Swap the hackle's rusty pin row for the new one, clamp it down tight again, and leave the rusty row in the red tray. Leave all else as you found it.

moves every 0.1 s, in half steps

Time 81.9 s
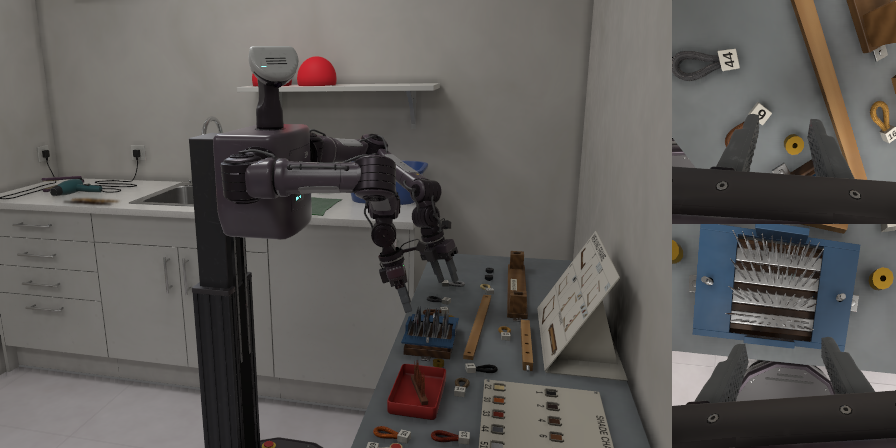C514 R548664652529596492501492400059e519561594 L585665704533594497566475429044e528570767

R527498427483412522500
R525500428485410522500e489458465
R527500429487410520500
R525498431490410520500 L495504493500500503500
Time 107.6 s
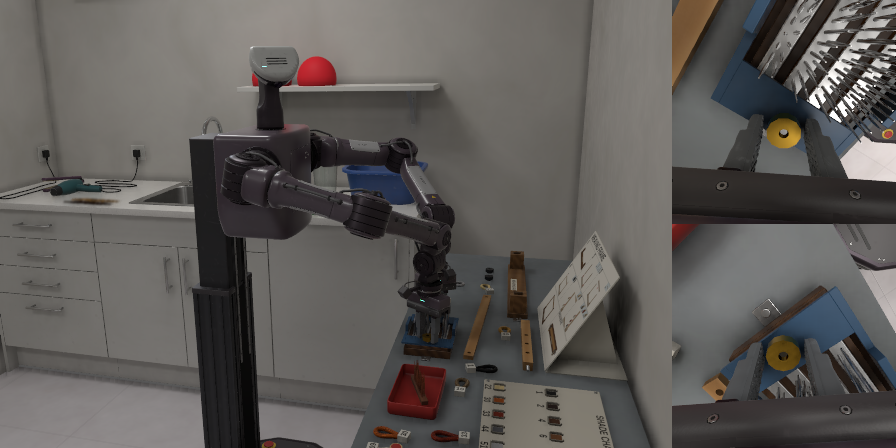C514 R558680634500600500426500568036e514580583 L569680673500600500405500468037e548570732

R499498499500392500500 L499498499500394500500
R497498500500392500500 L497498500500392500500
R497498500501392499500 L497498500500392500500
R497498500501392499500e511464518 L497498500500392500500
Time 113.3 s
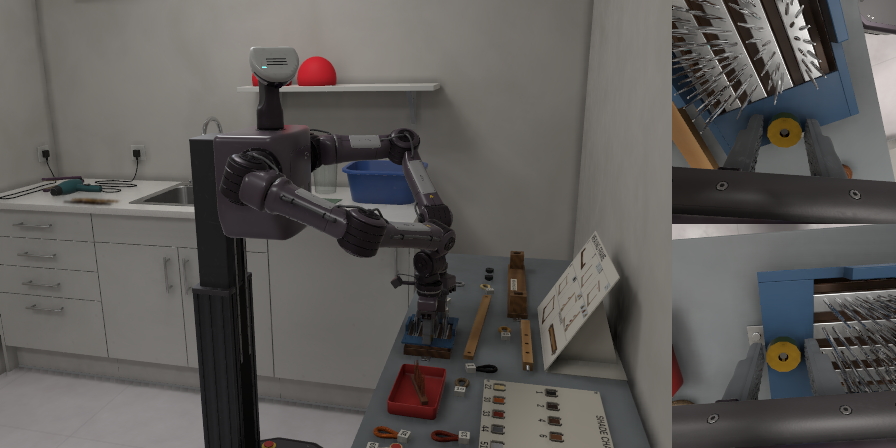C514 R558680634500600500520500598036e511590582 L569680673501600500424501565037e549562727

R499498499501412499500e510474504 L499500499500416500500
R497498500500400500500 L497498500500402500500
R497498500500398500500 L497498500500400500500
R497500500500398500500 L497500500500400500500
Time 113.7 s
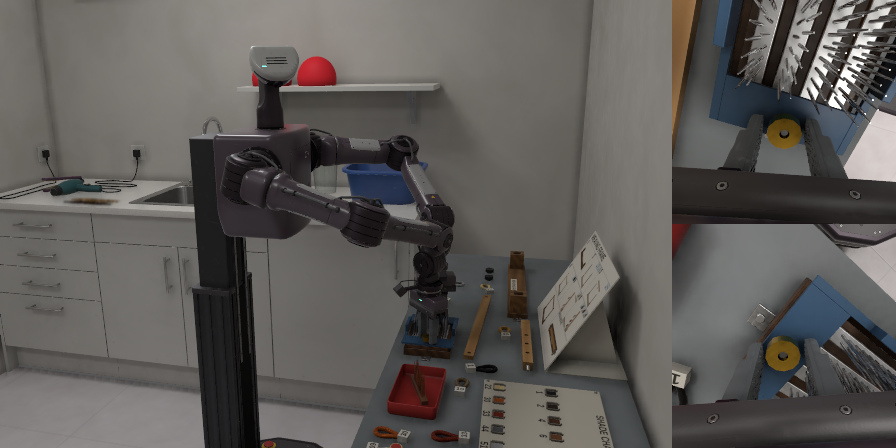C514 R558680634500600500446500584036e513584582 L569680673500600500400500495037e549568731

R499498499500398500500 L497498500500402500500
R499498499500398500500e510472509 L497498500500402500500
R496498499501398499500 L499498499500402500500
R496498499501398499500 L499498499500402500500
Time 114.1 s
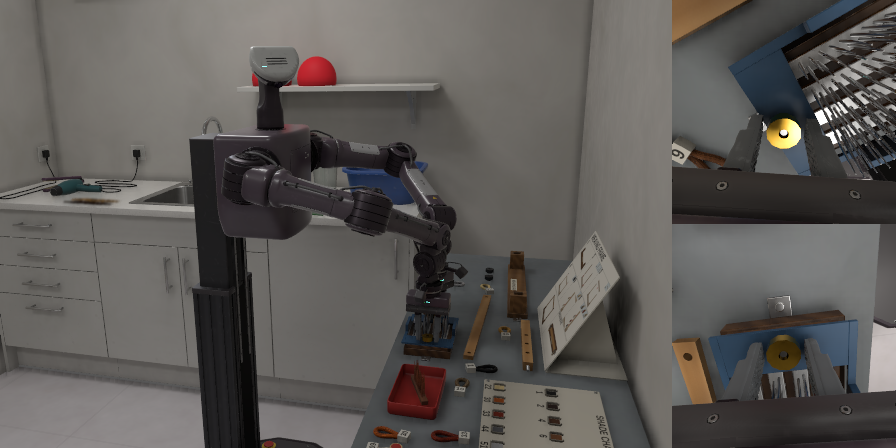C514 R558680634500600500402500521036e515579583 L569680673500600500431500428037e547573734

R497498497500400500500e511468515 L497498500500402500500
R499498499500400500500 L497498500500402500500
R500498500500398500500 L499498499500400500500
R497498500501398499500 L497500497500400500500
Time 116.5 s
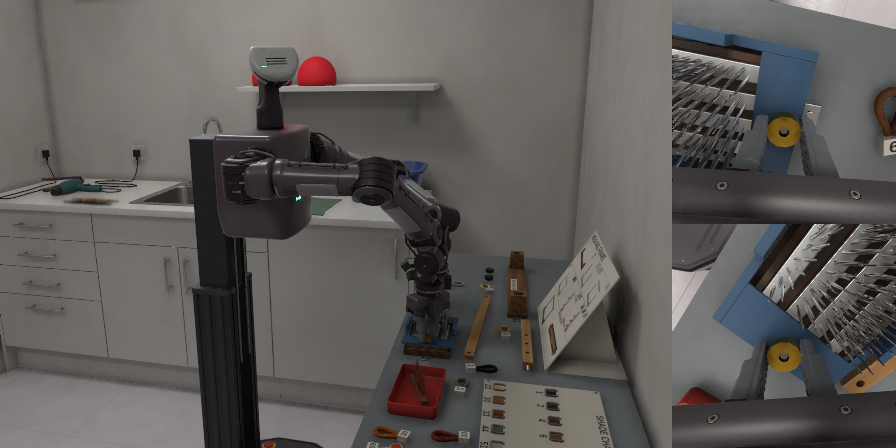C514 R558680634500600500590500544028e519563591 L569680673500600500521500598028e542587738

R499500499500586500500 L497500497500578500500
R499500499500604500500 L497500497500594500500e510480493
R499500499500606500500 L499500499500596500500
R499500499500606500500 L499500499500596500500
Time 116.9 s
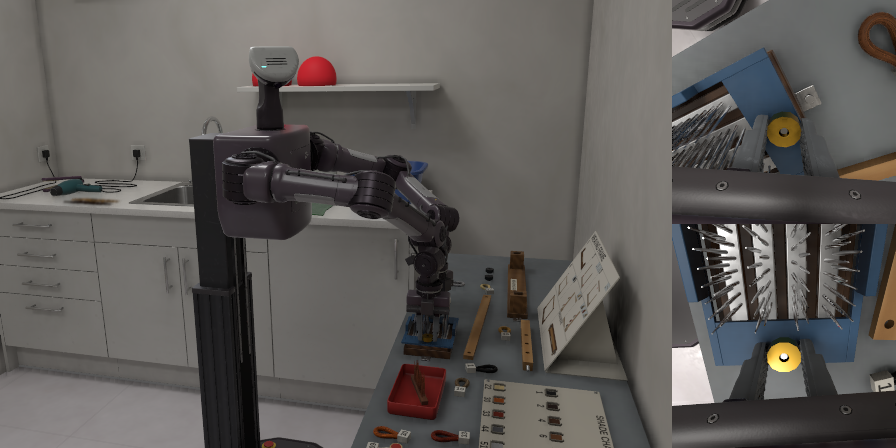C514 R558680634500600500595500468028e517570587 L569680673500600500579500561028e544584737

R499500499500604500500 L499500499500596500500
R497500500500604500500 L499500499500596500500e509480487
R497500500500606500500 L499500499500596500500
R496500499500606500500 L499500499500596500500
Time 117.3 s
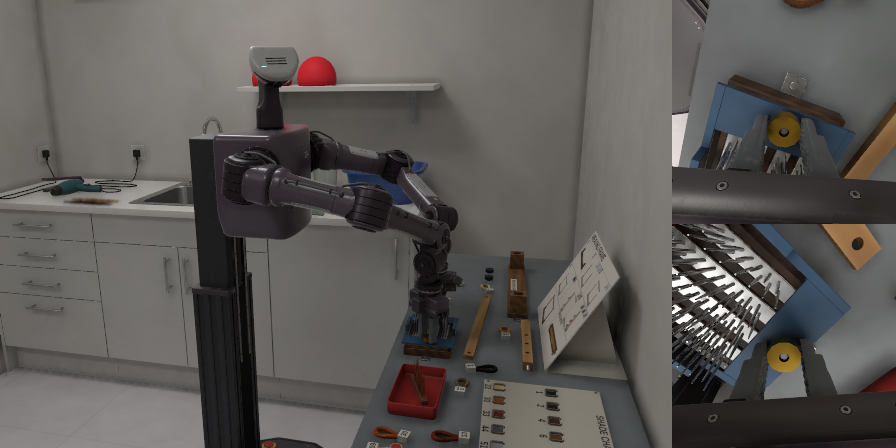C514 R558680634500600500542500409028e516577584 L569680673500600500600500492028e545579736

R496500499500604500500e493520493 L499500499500596500500
R497500500500604500500 L499500499500596500500
R497500500500604500500 L499500499500596500500
R497500500500604500500 L499500499500596500500
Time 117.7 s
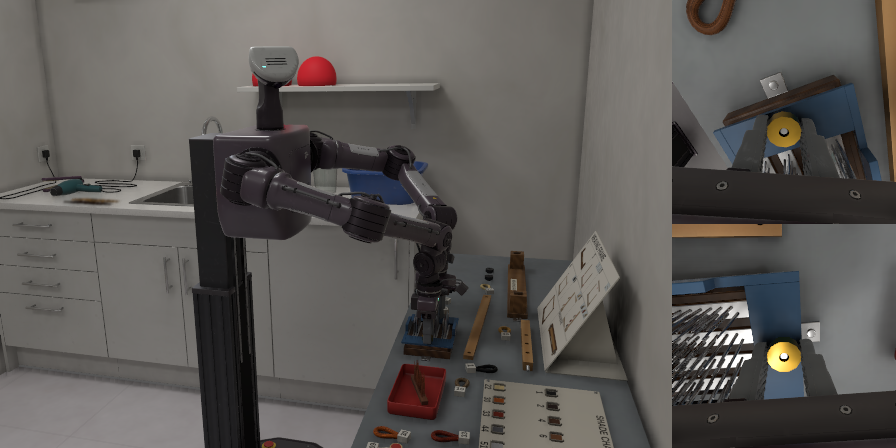C514 R558680634500600500465500406028e514582582 L569680673500600500568500427028e547576735

R496500502500604500500 L499500499500596500500
R496500502500606500500e493522502 L499500499500596500500
R496500502500606500500e497508503 L499500499499596499500
R496500502500606500500e500502506 L500500497499596499500
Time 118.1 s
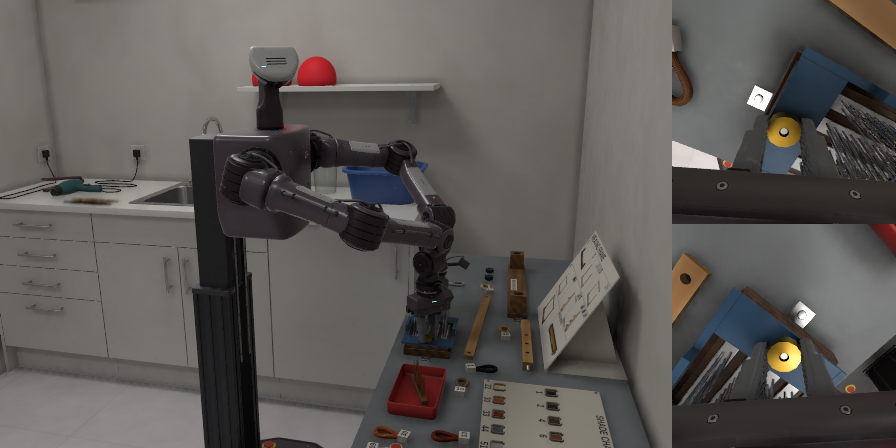C514 R558680634500600500408500461028e512586582 L569680673500600500502500400028e548572733

R497500503500604500500e503500508 L500500497500596500500
R497500503500604500500e500504506 L500500497500596500500
R499500501501604499500e502502504 L500500497499596499500
R499500501503606500500e502504504 L500500497499596499500
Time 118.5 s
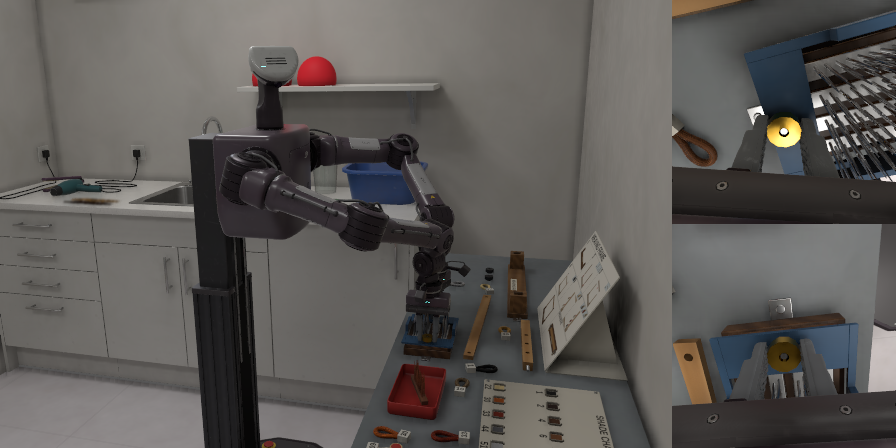C514 R558680634500600500408500539028e512586582 L569680673500600500434500425028e549567730

R499500501501606499500e501498501 L500500497499598499500
R499500501500606500500e500502503 L500500497499598499500e504490487
R499500501500598500500e502502507 L500500497500590500500e500506497
R497500500500562500500 L499500499500556500500
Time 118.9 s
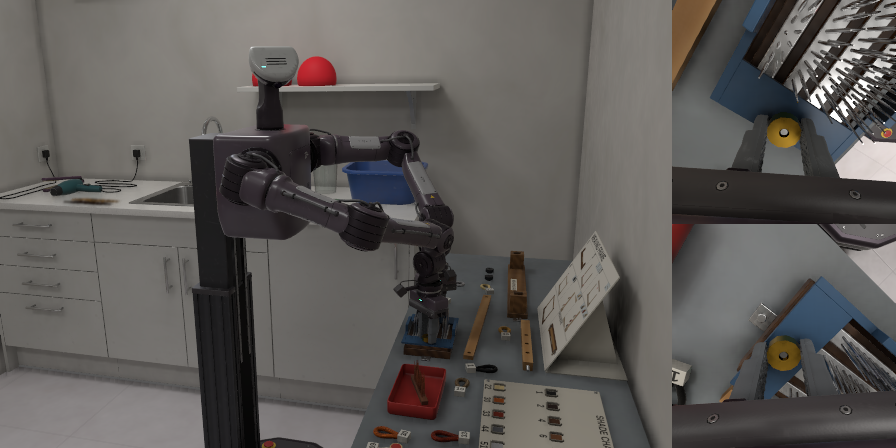C514 R558680634500600500457500590029e513586582 L569680673500600500402500482028e549564728

R497500500501524499500 L499500499
hold
hold
R497500500501526501500 L499500499500526497500
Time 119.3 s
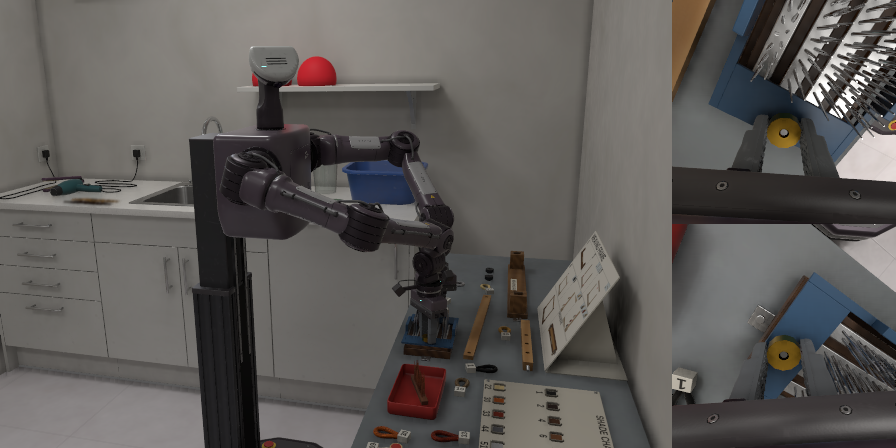C514 R558680634500600500463500593029e512587582 L569680673500600500401500488028e549564728

R497500500501550501500e503500506 L499500499500548497500e501502496
R497500500500556500500e505494507 L499500499500556500500e501508501
R497500500500552500500 L499500499500554500500
R497500500500534500500 L499500499500534500500
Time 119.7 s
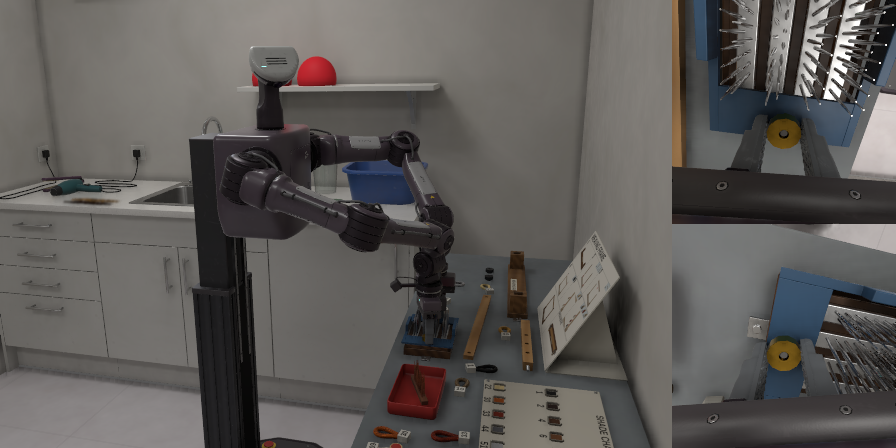C514 R558680634500600500500500600028e512587582 L569680673500600500403500525029e549564728

hold
hold
L500498500499526499500
L500498500499548499500e500504500
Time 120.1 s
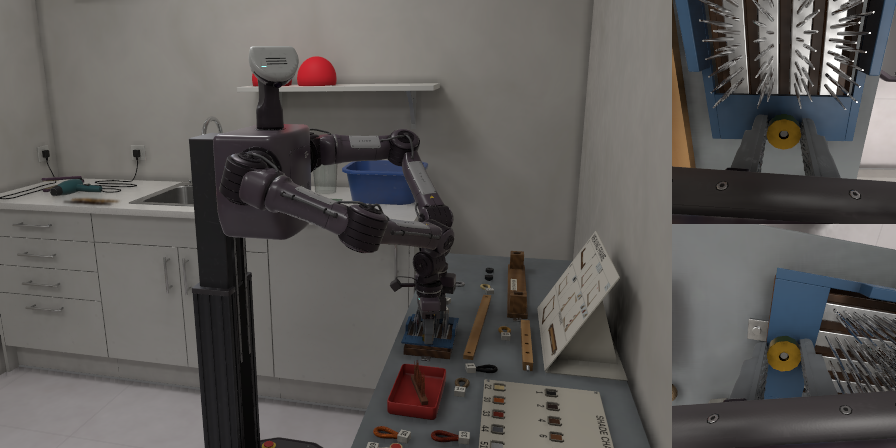C514 R558680634500600500502500600028e512587582 L569680673500600499408500539029e549563728

L499498501501556499500
L499498501501552499500
L500498500500532500500
L499498499500514500500
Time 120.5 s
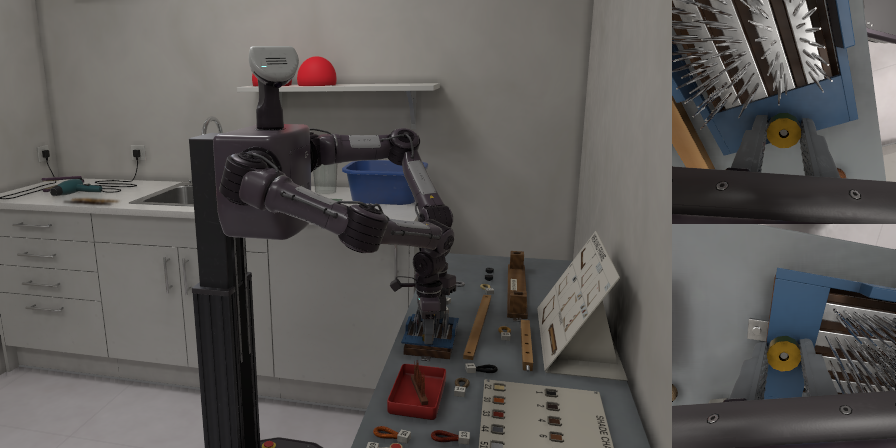C514 R558680634500600500502500600028e512587582 L569680673500600500422500563029e550563727

hold
hold
R497500500500500500510 L499498499500502500510
R497500500500500500509 L499498499500502500508
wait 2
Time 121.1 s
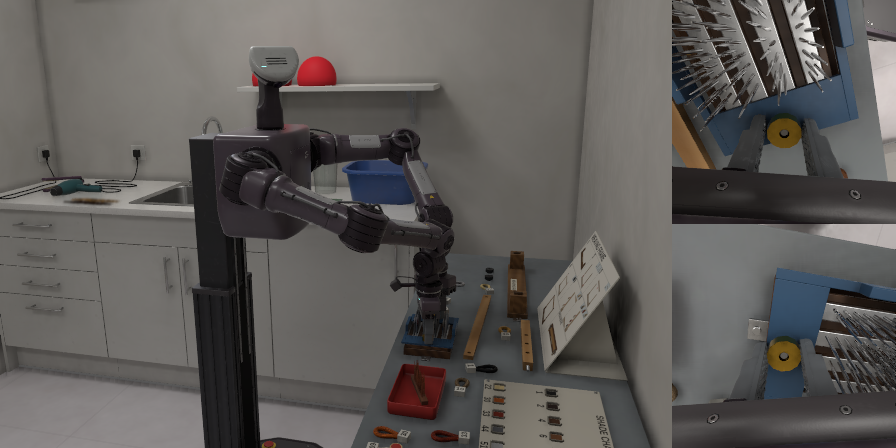C514 R558680634500600500502500600028e512587582 L569680673500600500423500564033e550562727

hold
hold
R499484499e506482500 L497486500
R499458499e510458493 L497462500
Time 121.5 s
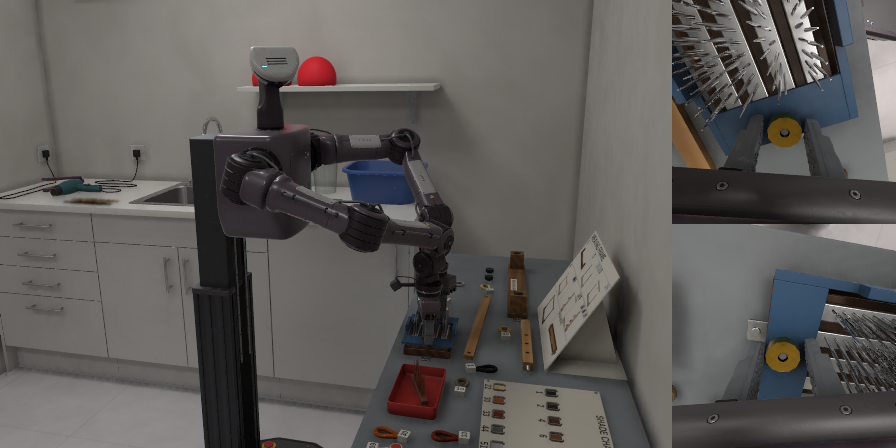C514 R558679634500600500502500600037e513586582 L569679673500600500423500564037e550562727

R497438497501498499500e511448488 L497442500
R494430497501494499500e509440487 L496432502500496497500
R491430492500474497540e505428480 L495430509498480496540
R484436485498446493540e499422475 L493434523498456493540
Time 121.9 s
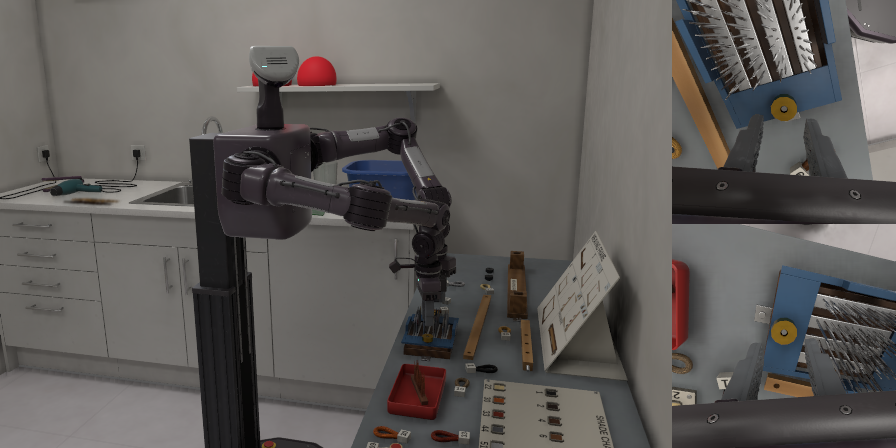C514 R558665634502600500493500600037e514572578 L569665674502600499419502559037e548554733

R478446480498426490540e490434464 L490440532495438490540e480486555
R475456477497418489540e483448460 L489450536494426489540
R475466474495416487540e480462463 L488458540491420489540
R479464475494416486540e477462463 L490456540490418488540
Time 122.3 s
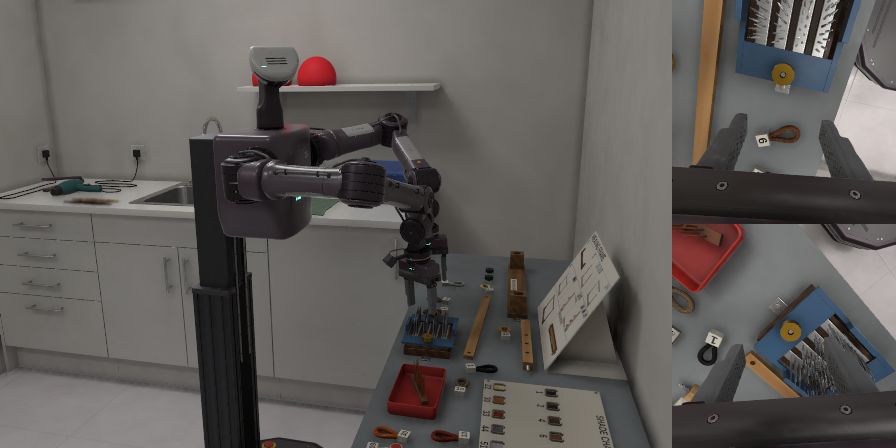C514 R553655629510599501438505578078e510559569 L567654682511599497401511509072e542551747

R476468476490416488531e477460468 L489458539487418488538
R475466477490416488500e473472464 L489458539484420488500
R475466477488416486500 L489458542483420489500
R476466476485416486500 L489458539480420490500
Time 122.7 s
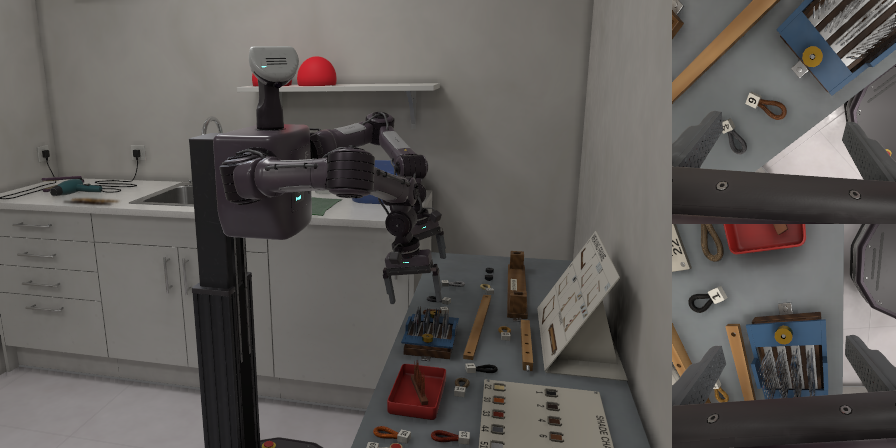C514 R548647624519598503405518524109e504552560 L565645691522598496416516448110e533552761

R476466476482416487500 L490460534478428491500
R476466476481418485500 L490466529481440494500
R478468477480420487500e466464475 L492478520488458495500
R479470478480426487500e466466477 L496490507494482497500
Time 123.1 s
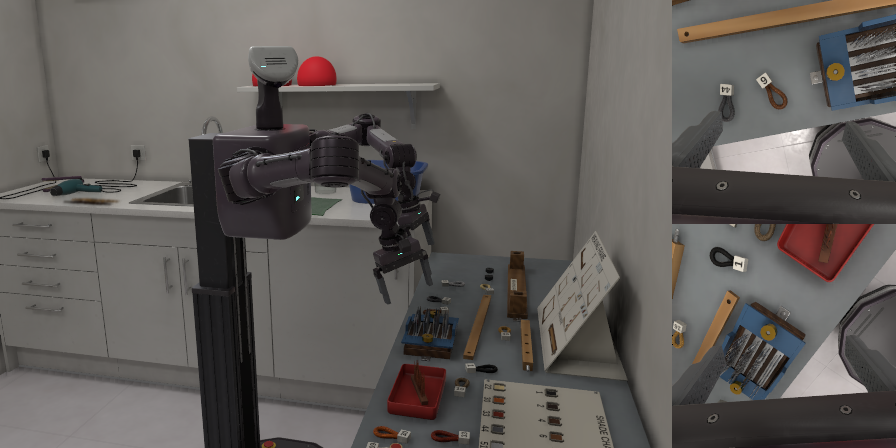C514 R543640619528596503412527460109e497544554 L563637698530595494449511415110e524554770

R484478485484446491500 L497498500500496500500
R491490492493476496500
hold
hold
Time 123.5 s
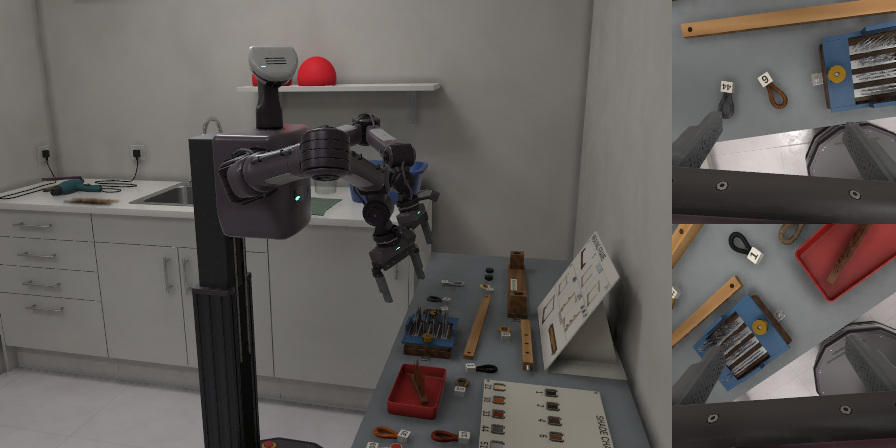C514 R541637617531595504426527438109e493542551 L563637698530595494451510414110e524554770

hold
L497498500
hold
L499498499
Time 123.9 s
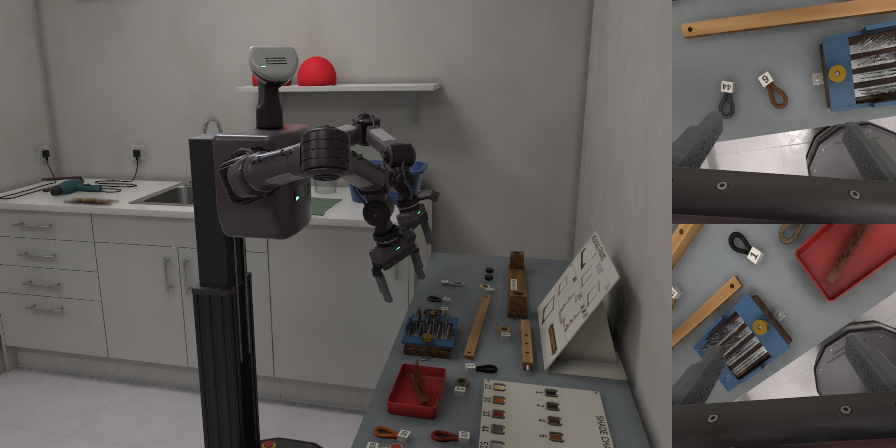C514 R541637617531595504426527438109e493542552 L563637698530595494450510414110e524554771

hold
hold
hold
hold
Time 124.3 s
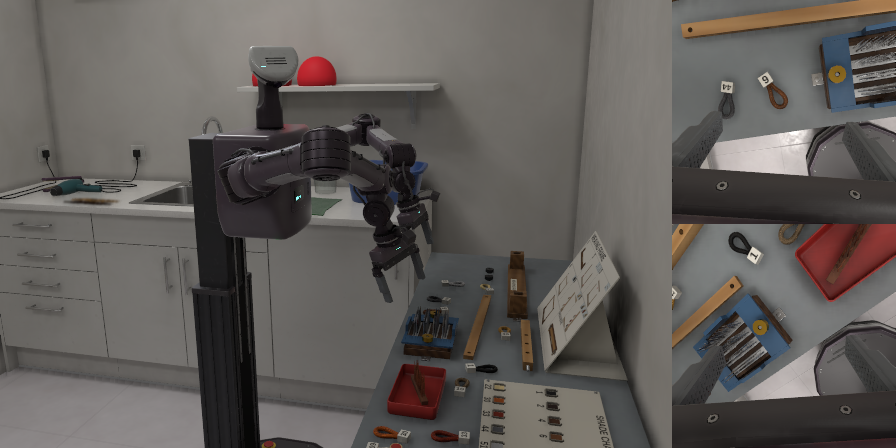C514 R541637617531595504426527438109e493542552 L564637698530595494450510414110e524554770

done
